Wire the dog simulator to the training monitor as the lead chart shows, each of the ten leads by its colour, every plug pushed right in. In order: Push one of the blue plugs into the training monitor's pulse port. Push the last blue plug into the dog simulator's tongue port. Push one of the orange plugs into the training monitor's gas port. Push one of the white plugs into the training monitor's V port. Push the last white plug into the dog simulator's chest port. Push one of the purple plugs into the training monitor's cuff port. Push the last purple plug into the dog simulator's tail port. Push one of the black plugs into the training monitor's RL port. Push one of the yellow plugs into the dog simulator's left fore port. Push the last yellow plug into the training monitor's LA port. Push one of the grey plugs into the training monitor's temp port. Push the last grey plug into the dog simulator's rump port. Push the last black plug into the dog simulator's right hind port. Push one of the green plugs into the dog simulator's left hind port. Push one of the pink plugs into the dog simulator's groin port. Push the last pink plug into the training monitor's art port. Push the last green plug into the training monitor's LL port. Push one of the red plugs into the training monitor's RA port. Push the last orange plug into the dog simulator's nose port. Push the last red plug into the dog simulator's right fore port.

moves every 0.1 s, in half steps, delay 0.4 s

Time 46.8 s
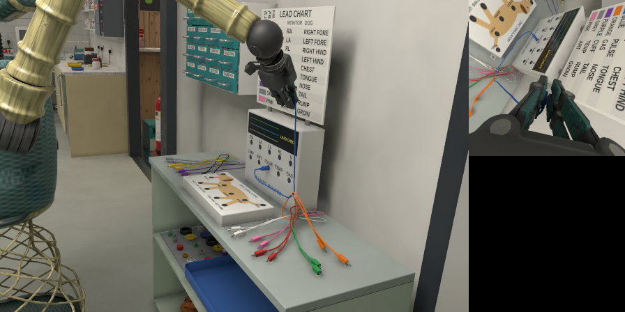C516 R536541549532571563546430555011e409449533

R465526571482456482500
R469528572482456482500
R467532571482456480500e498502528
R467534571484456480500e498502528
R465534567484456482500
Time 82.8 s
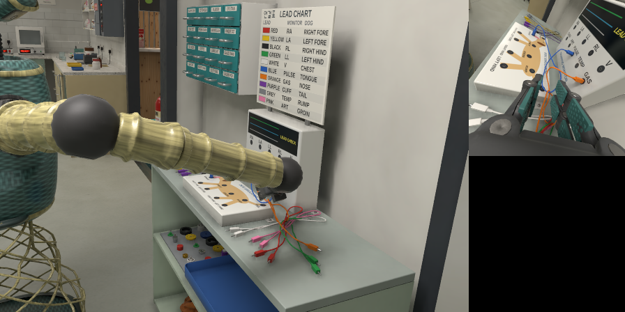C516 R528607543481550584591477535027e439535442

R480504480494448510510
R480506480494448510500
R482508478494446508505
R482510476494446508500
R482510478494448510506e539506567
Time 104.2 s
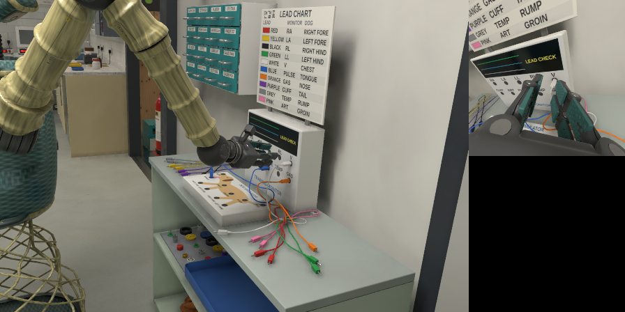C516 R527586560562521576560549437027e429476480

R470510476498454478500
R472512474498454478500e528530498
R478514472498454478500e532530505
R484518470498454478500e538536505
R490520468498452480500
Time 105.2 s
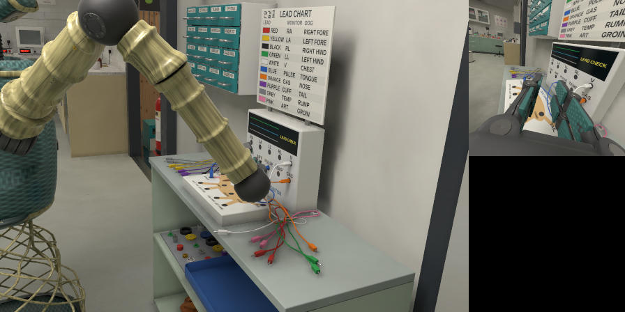C516 R515592544490512599599510509027e442494473

R496528478498452486508
R488528480498452486500
R482526482498452488506
R480524484498450490500
R478524484496450490505
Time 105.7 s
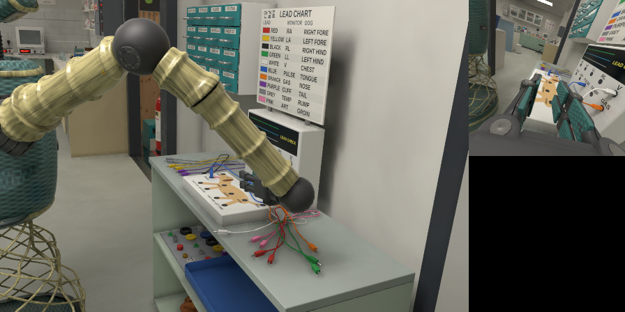C516 R516599536450518585586496552036e456508480

R474524486496450492500
R472522488496450494505
R474524490494450494500
R474524490492450494500
R472524490492450496500
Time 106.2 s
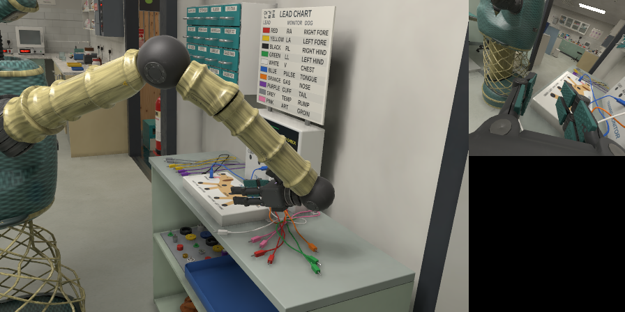C516 R511607531419526553553491585048e465515492

R474528492490452498500
R484534496490456498500
R494538500492462498500
R502536504494476498500
R508530506
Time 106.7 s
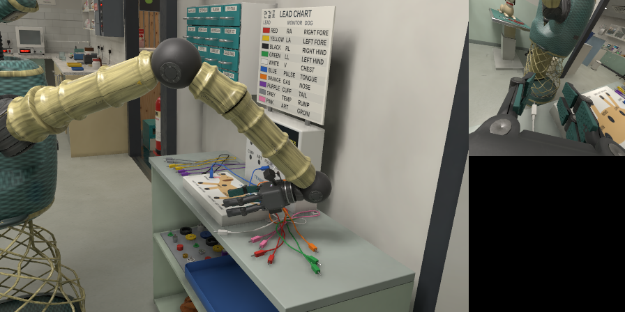C516 R504613527406531515513494599053e468515503

R508520504500498500500
R502514502
hold
hold
hold
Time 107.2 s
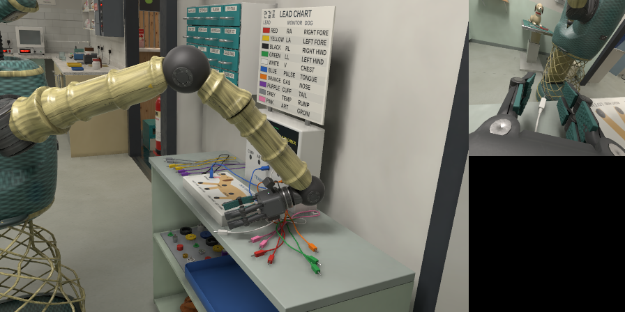C516 R504622527406532491491500600053e473520515

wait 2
R498500502500502500470
R494502502498508498500
R490506500498512498500
R490506500500512500500
R494506500500508500500
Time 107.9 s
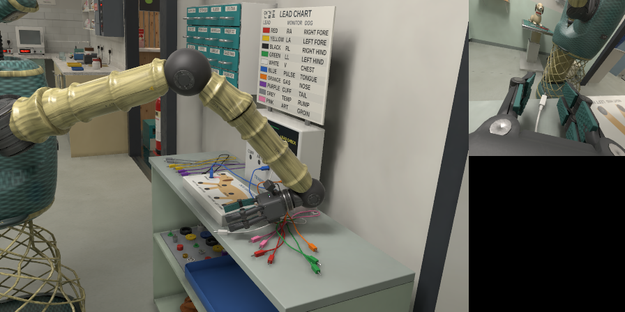C516 R505623528406532491491499600053e473521516

R496508500
R498508500
R498508502
R500510502
R500510500
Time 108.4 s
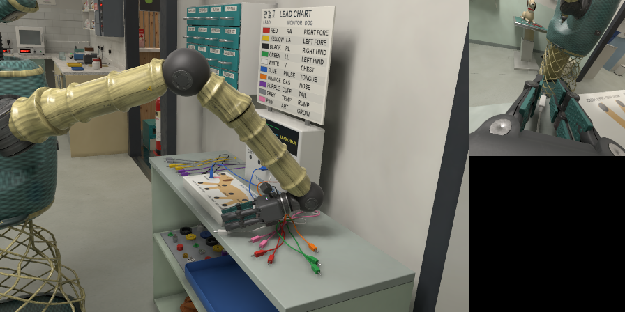C516 R503625528405533499499500600023e473521513

R498510500
R498510500
R500508502
R500508502
R498508500
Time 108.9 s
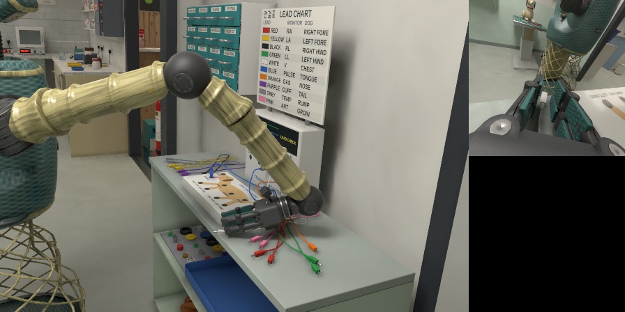C516 R503628528405533499499500600023e474523514

R498498500
hold
hold
hold
hold
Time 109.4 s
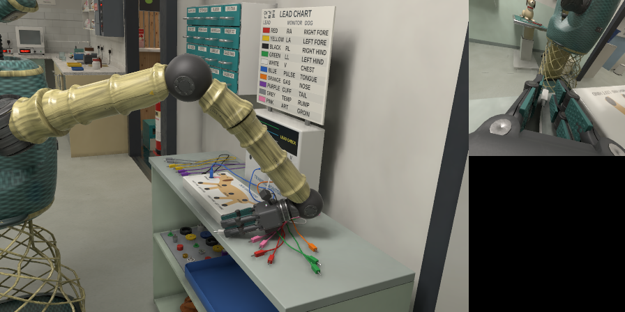C516 R503630528405532499499500600023e474525514

hold
R500500500500500500477
hold
hold
hold
hold
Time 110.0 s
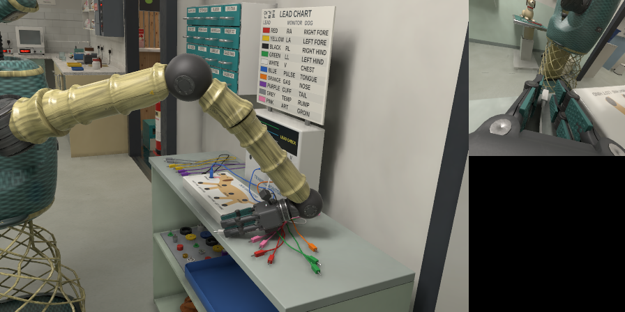C516 R503630528405532499499500600023e474525514

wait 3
R502478506
R508454510500500498500
R512428516504496490500
R512410518508490482500
R510400522512484470500
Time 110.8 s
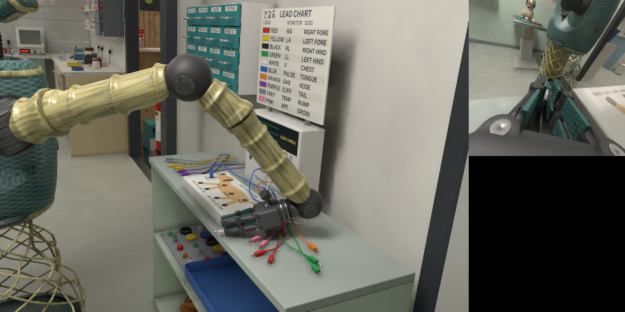C516 R503628528405532499499500600011e474524514

R508398526517480462500e436394469
R504398530521478458500
R501404534521478458500
R497408542521478458500
R491414552521478458500
